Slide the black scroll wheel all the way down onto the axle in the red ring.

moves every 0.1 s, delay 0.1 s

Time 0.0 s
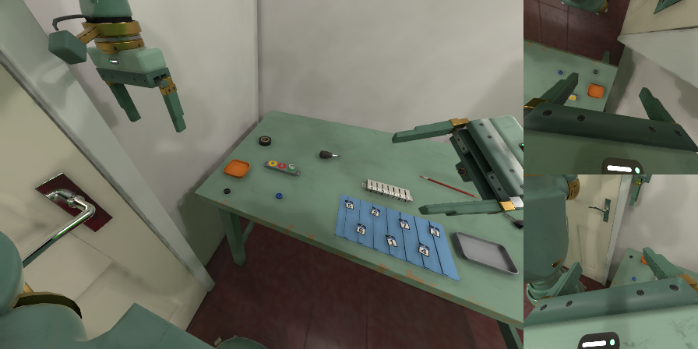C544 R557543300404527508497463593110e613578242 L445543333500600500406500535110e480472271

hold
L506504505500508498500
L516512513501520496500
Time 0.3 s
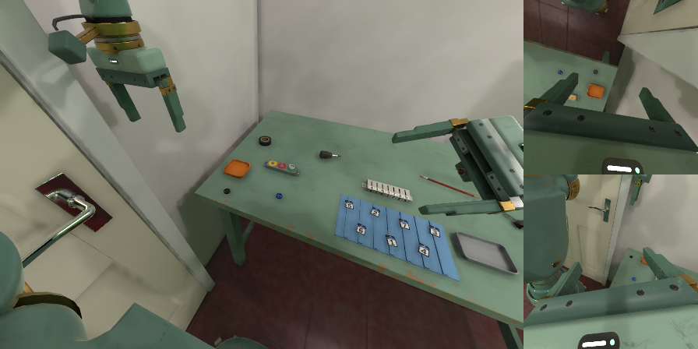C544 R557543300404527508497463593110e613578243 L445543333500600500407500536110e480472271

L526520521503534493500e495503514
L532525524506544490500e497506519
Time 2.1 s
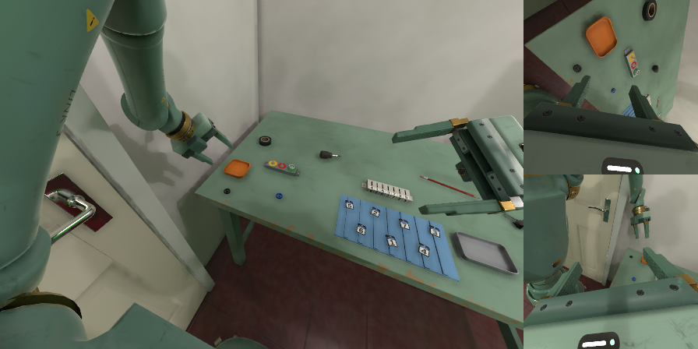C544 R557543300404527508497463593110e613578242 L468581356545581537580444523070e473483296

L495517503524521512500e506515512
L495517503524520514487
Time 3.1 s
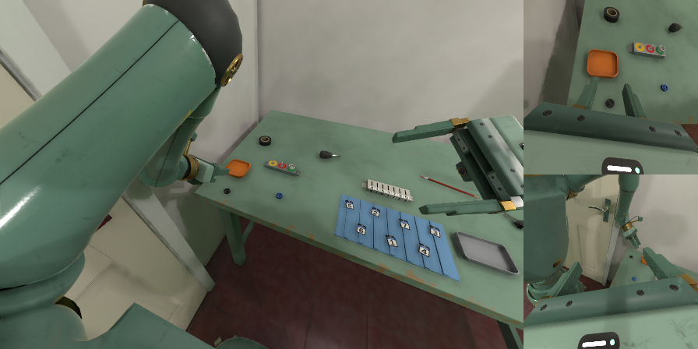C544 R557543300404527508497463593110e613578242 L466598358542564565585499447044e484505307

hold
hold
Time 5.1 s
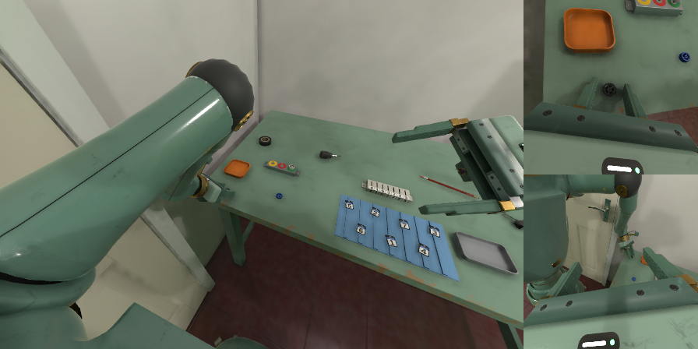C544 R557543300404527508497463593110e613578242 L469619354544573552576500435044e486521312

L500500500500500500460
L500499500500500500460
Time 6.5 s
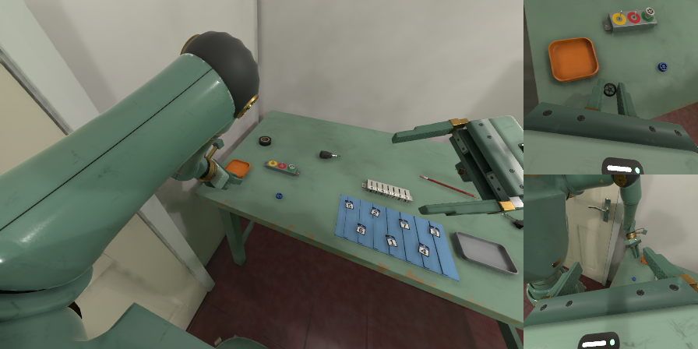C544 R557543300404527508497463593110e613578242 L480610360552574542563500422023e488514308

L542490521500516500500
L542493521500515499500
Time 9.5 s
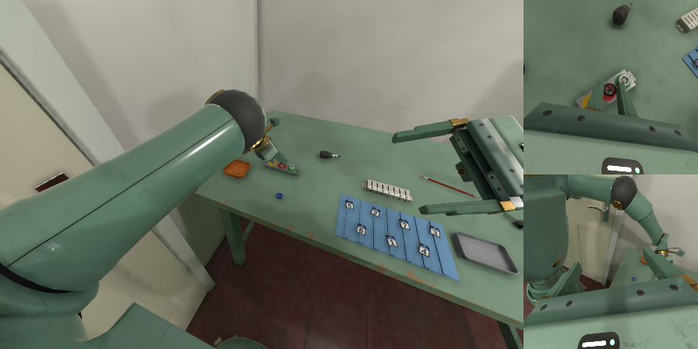C544 R557543300404527508497463593110e613578242 L520609386563573525537500407023e490530311

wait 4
L500500500
L500502500
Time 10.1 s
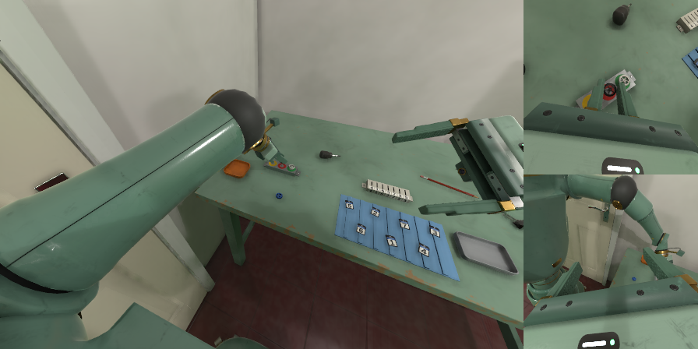C544 R557543300404527508497463593110e613578242 L520609386563573525537500407023e490530311

L499503500
L499502500
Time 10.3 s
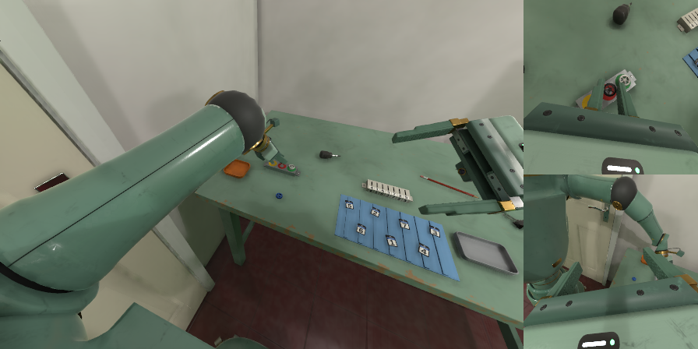C544 R557543300404527508497463593110e613578242 L520609386563573525537500407023e490530311

L500502499e498500502
L500504499e497500502
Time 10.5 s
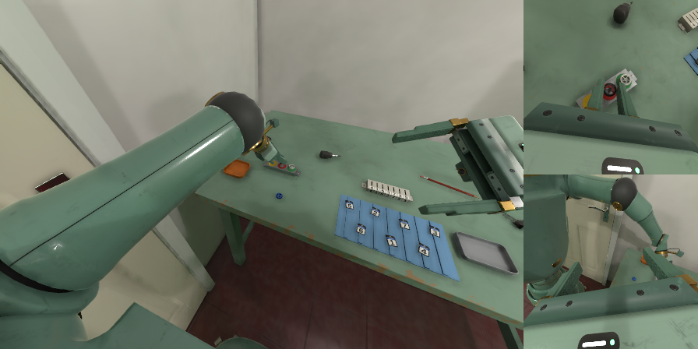C544 R557543300404527508497463593110e613578242 L520610386563573525537500407023e490531311

L500505499
L500507499
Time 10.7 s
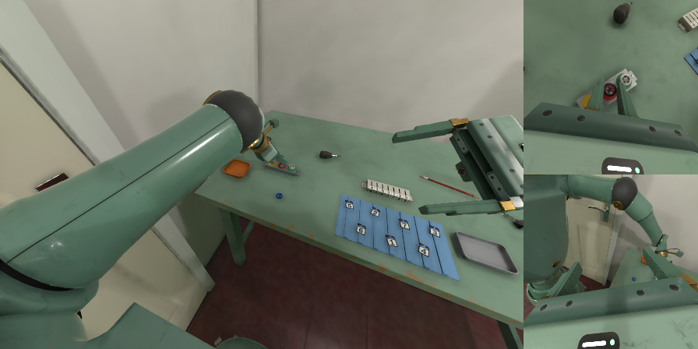C544 R557543300404527508497463593110e613578243 L520610386564573526537500407023e489531312

L500500500500500500500
hold
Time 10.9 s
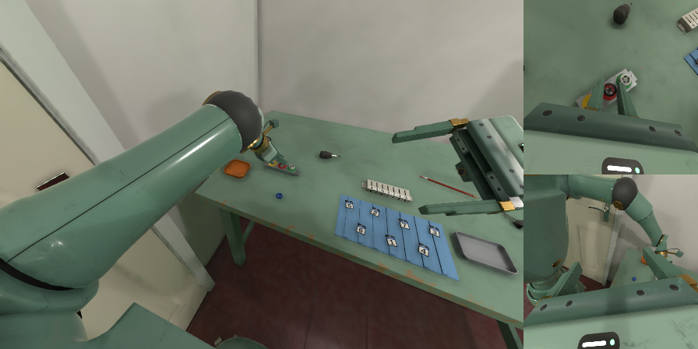C544 R557543300404527508497463593110e613578243 L520610386564572526537500407023e489531312

hold
hold
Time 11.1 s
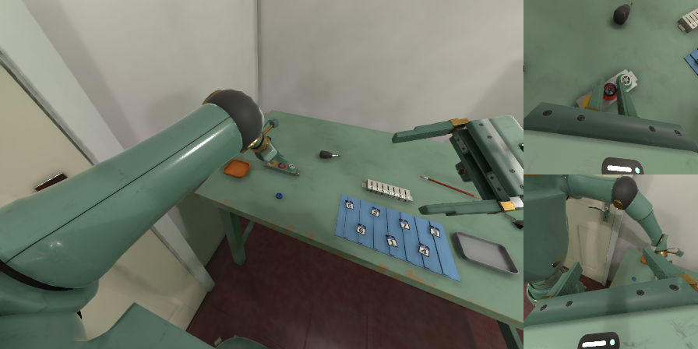C544 R557543300404527508497463593110e613578242 L520610386564572526537500407023e489530311

hold
hold
L500500499499500501500
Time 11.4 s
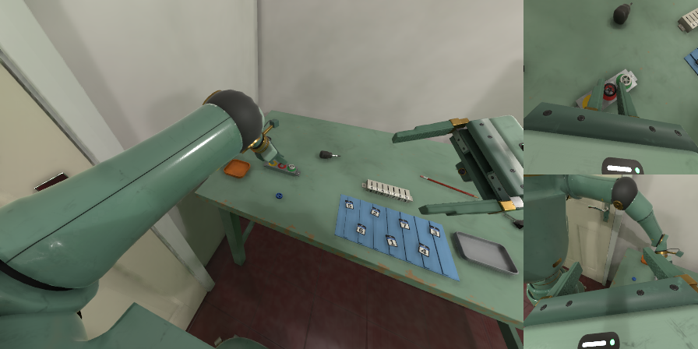C544 R557543300404527508497463593110e613578243 L520610386564573526537500407023e489530311

L500502498
L499503498
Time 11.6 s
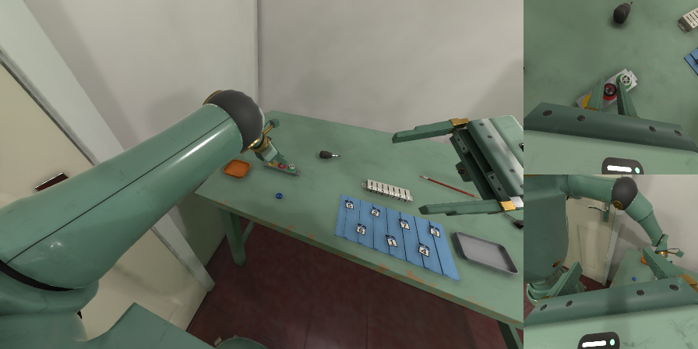C544 R557543300404527508497463593110e613578243 L520610386563573525537500407023e489530311

L499504499
L499504499
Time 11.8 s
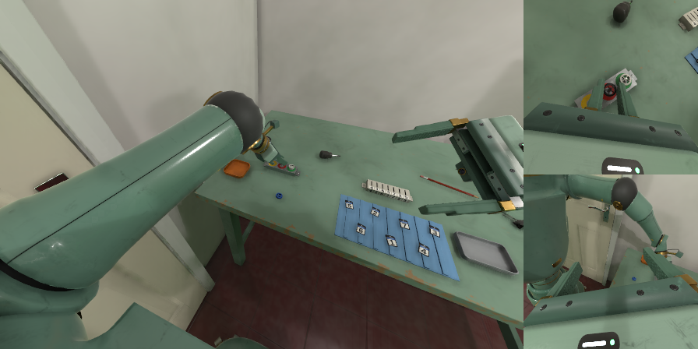C544 R557543300404527508497463593110e613578242 L520611386563573525537500407023e489531311

L499504499
L499504499
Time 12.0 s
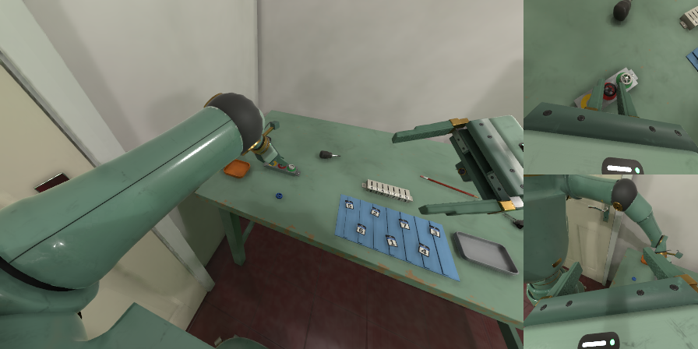C544 R557543300404527508497463593110e613578242 L520612386563573525537500407023e489531311

L499505499
L499504499
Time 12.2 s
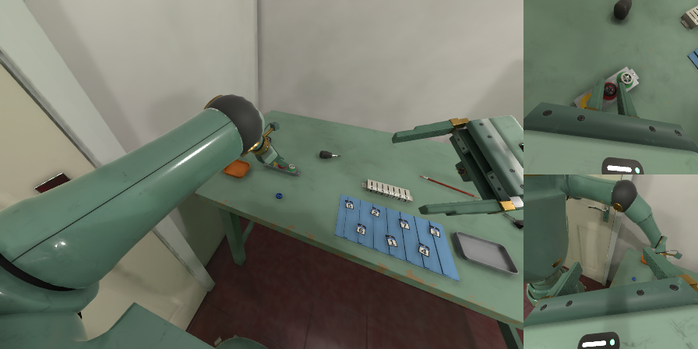C544 R557543300404527508497463593110e613578242 L520613386563573525537500407023e489532311

Le502504499
hold
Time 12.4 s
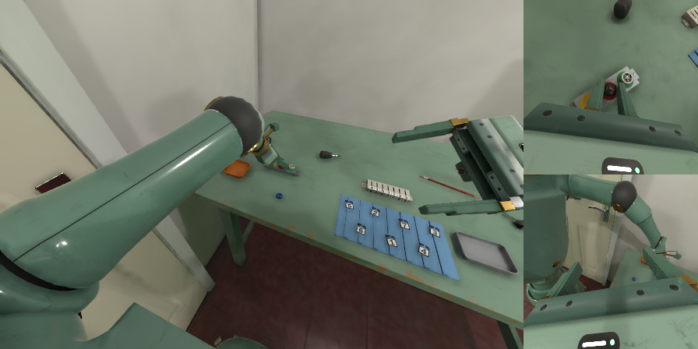C544 R557543300404527508497463593110e613578243 L520613386563573525537500407023e489533312

L499502499
hold
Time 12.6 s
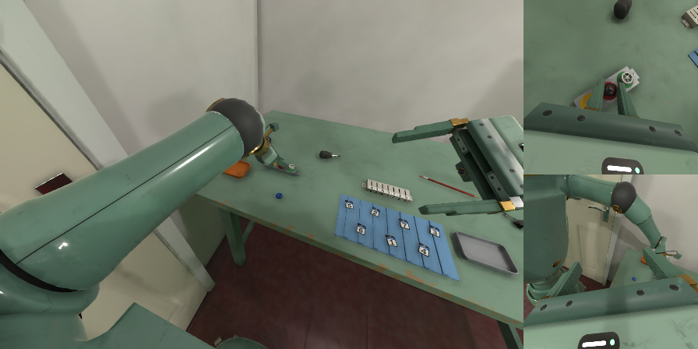C544 R557543300404527508497463593110e613578243 L520613386564573525537500407023e489533311

L500500500500500500500
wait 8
L500500500500500500510
L500500500500500500508
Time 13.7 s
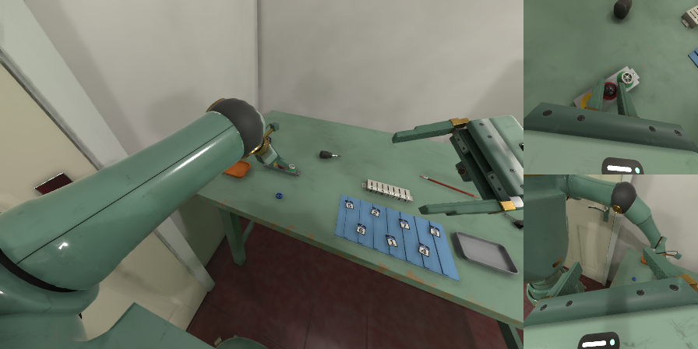C544 R557543300404527508497463593110e613578243 L520613386564573525537500407023e489533311

hold
hold
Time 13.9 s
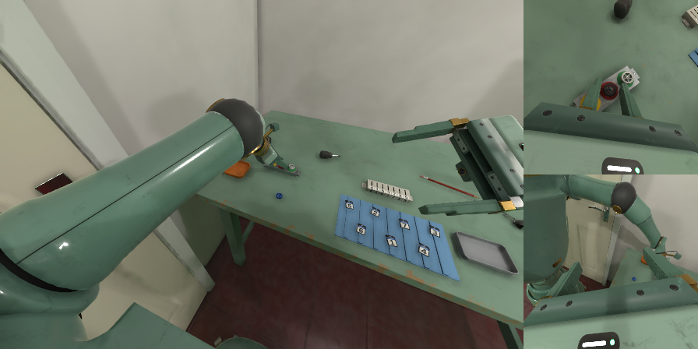C544 R557543300404527508497463593110e613578242 L520613386563573525537500407032e489533311

L499495499
L497488498
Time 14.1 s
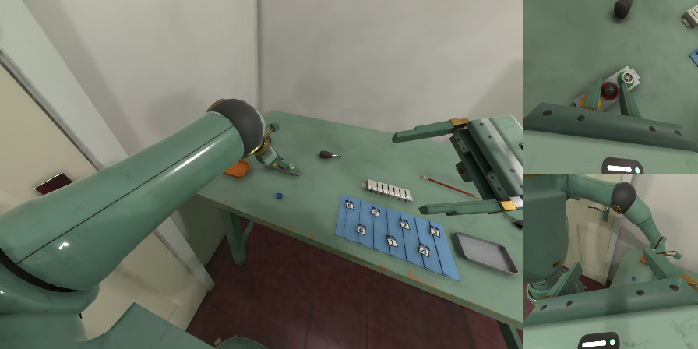C544 R557543300404527508497463593110e613578242 L520613386563573525537500407031e489533311

L493479497
L488471495
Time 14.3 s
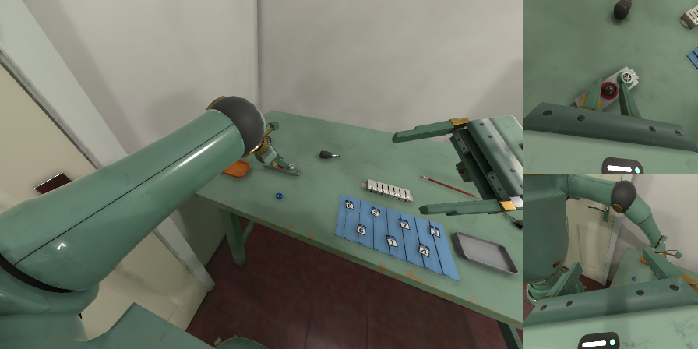C544 R557543300404527508497463593110e613578242 L520611386563573525537500407031e490532311

L482467493
L477468492
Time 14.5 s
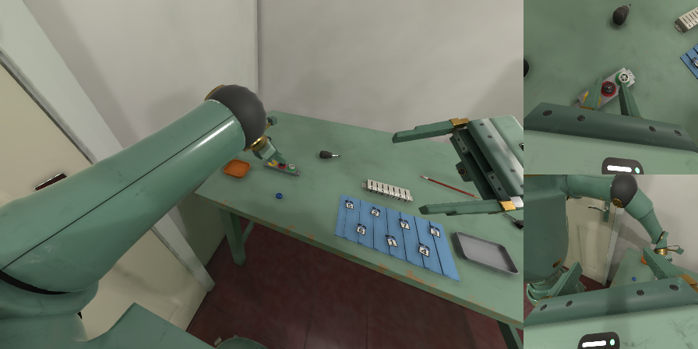C544 R557543300404527508497463593110e613578242 L518605385564573525537500407031e491527310

L477474492500500500540
L481482493500500500540
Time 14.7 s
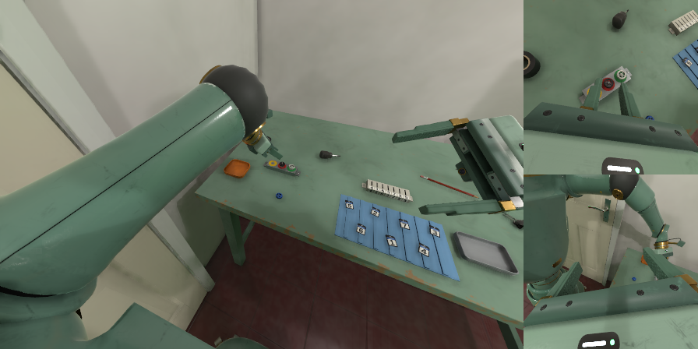C544 R557543300404527508497463593110e613578243 L513599383564573525537500407031e491521308

L488489495500501500528
hold
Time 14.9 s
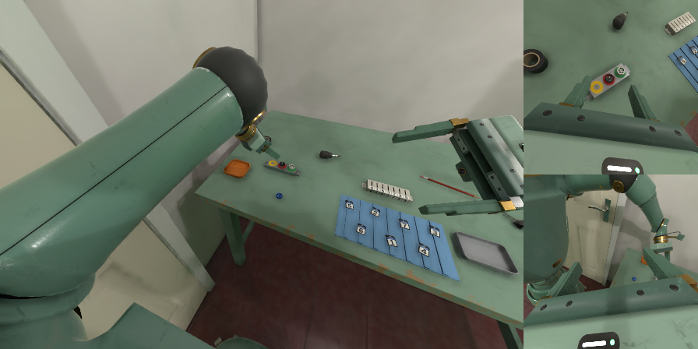C544 R557543300404527508497463593110e613578243 L509594381564573526537500407071e491517307

L498499499
L499500499e498497500
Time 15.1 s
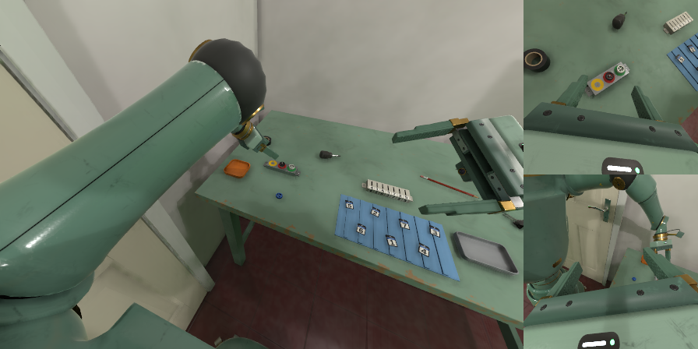C544 R557543300404527508497463593110e613578242 L508593381564573525536500407080e490516307

Le498497500
hold
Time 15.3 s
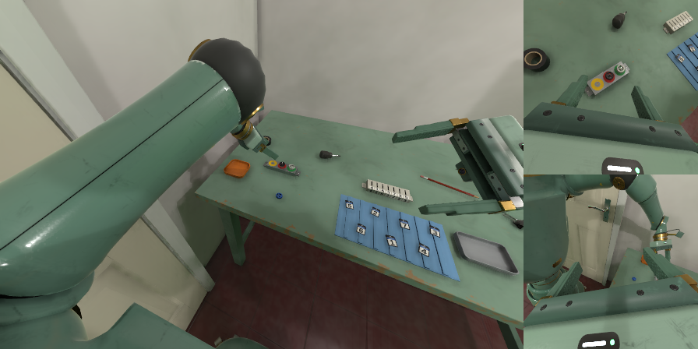C544 R557543300404527508497463593110e613578242 L507593381564573525536500407080e490515307

hold
hold
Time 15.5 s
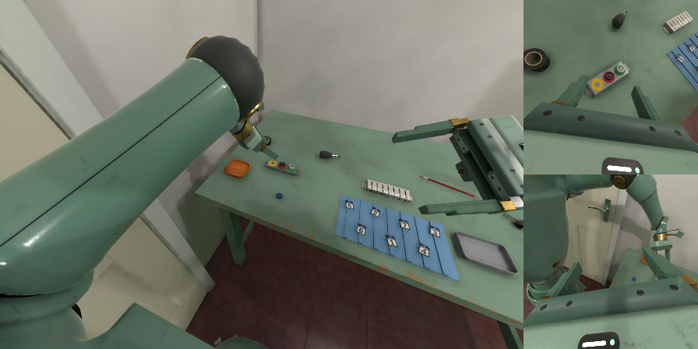C544 R557543300404527508497463593110e613578242 L507593381564573525536500407080e490515307

hold
hold
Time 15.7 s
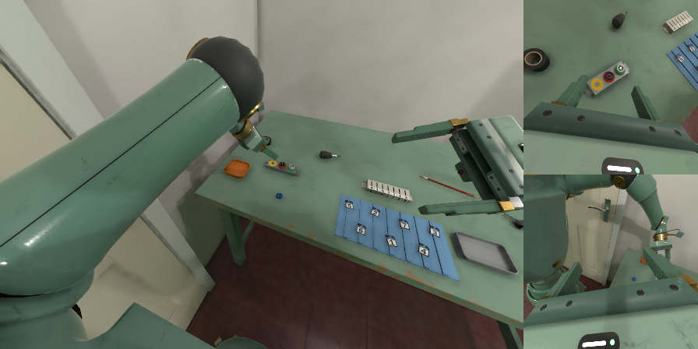C544 R557544300404527508497463593110e613578242 L507594381564573525536500407080e490515307

hold
hold
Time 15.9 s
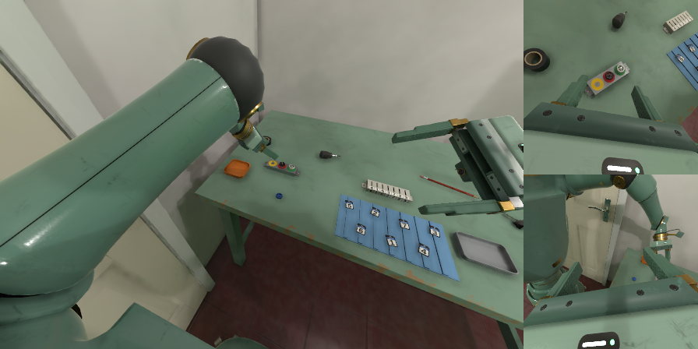C544 R557544300404527508497463593110e613578242 L507594381564573525536500407080e490515307

hold
hold
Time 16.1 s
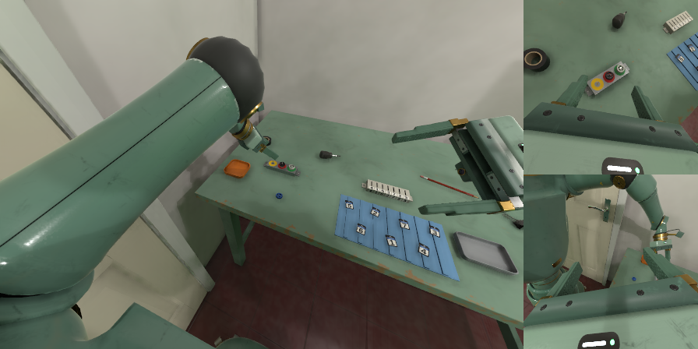C544 R557543300404527508497463593110e613578242 L507594381564573525536500407080e490515307

hold
hold
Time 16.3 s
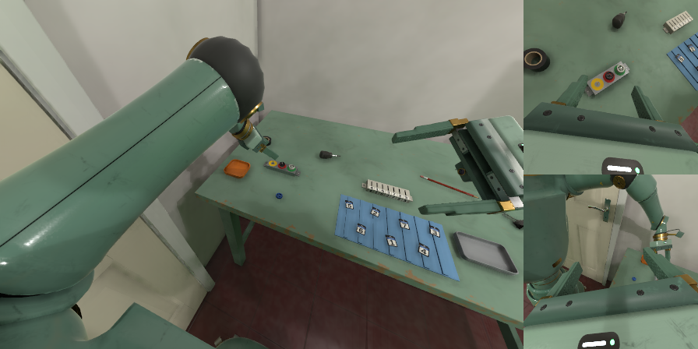C544 R557544300404527508497463593110e613578242 L507594381564573525536500407080e490515307

done
